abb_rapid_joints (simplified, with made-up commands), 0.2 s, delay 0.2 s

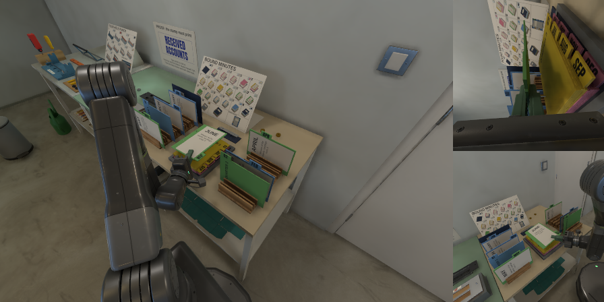R joints 27 62 120 27 -88 -95, 401 -351 875, 59 -81 -6, -12 -1 -99, 3. Torso joints 419. Base. Head -44 45. Camera -110 -58 1463, 50 -49 -71, -70 -72 0
MoveAbsJ [26.8,61.7,120.3,27.1,-88.1,-95.2], v10, fine, tool0;
g_MoveTo 3.4;
Set_torso [418.6];
Set_base [0.0,0.0,0.0];
Set_head [-44.3,45.1];

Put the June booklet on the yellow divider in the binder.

MoveAbsJ [26.9,62.6,120.0,27.1,-88.7,-95.0], v20, fine, tool0;
g_MoveTo 0.2;
